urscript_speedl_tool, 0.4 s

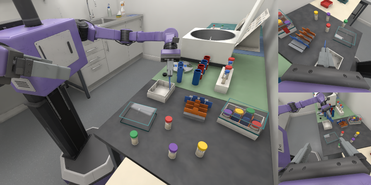R -220 145 305, 54 57 62, 78 -6 -63, 94. L 133 345 593, -10 65 -75, -99 0 13, 1. Camera 482, -4 61 79, 100 6 0

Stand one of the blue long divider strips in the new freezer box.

speedl(in_tool([0.000, 0.000, 0.000, 0.00, 0.00, 0.00]), a=5) # right
rq_move(0) # right
speedl(in_tool([-0.031, 0.086, -0.010, -0.53, -0.01, 0.45]), a=5) # left
rq_move(255) # left
